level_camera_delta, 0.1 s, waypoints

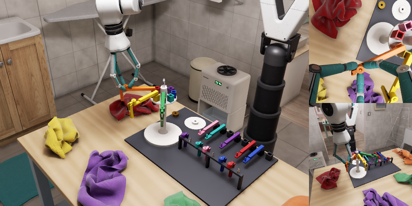R -105 578 1019, 13 99 0, 53 -7 -84, 14, tips 0 -13 199, 12 7 199, -12 7 199. Base. Camera 803, 0 54 84, 100 0 0

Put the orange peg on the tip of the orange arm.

R500497500500500500508t500494500i505503500m495504500 B500500500
